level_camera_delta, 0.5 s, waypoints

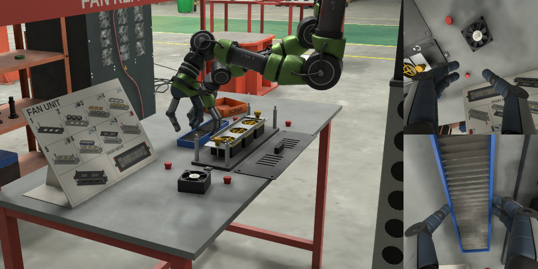R 1 614 1873, 1 100 0, 88 -1 -47, 72, tips 0 -45 145, 12 44 147, -12 44 147. L -53 469 1471, 0 100 0, -80 0 -61, 41, tips 0 30 145, 12 -29 147, -12 -28 146. Base. Camera 647, 0 32 95, 100 1 0

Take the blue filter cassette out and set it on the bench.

R500497499500500500505t500497500i500503500m500503500 L500500500500500500501t500500499i500499500m500499500 B500500500
